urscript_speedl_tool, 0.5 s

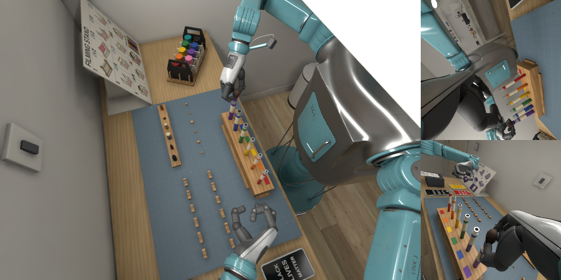R 85 528 428, 21 95 -24, -68 -3 -73, 9, tips 18 29 106, 18 64 108, 6 43 72. L 98 514 82, -17 31 94, -98 0 -17, 12, tips 17 -28 107, 18 -66 107, 6 -43 74. Base. Camera 717, 0 89 45, 100 0 0

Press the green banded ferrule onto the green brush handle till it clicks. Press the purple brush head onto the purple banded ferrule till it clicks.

speedl(in_tool([0.000, 0.000, 0.000, 0.00, 0.00, 0.00]), a=5) # right
rq_move(255) # right
set_thumb([0.000, 0.006, 0.000]) # right
set_index([0.001, -0.006, -0.003]) # right
set_middle([0.000, 0.001, 0.003]) # right
speedl(in_tool([0.000, 0.000, 0.000, 0.00, 0.00, 0.00]), a=5) # left
rq_move(225) # left
set_thumb([0.000, 0.000, 0.000]) # left
set_index([0.000, 0.000, 0.000]) # left
set_middle([0.000, 0.000, 0.000]) # left
set_base([0.000, 0.000, 0.000])
